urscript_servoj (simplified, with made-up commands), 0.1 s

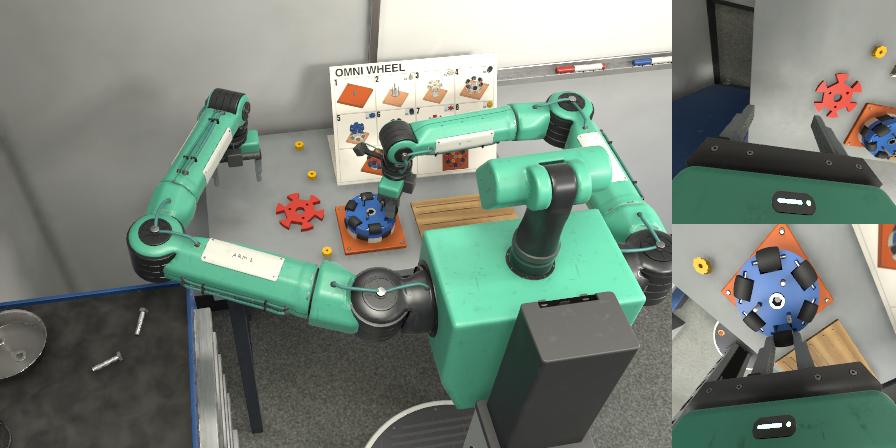R joints 91 3 -91 96 -89 89 -146, 472 123 97, 0 -1 -100, 86 -51 0, 27. L joints 105 69 -101 96 96 -93 27, 569 470 156, -1 0 -100, 0 -100 0, 85. Torso joints 568. Base. Camera -615 450 1362, 64 -11 -76, -17 -99 1
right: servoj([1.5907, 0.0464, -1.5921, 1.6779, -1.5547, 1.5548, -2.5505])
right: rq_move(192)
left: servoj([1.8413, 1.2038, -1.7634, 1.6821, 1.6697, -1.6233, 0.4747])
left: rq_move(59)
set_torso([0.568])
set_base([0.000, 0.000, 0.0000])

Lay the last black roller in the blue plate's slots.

right: servoj([1.5883, 0.0451, -1.5933, 1.6749, -1.5611, 1.5493, -2.5553])
right: rq_move(225)
set_base([0.000, 0.000, 0.0001])
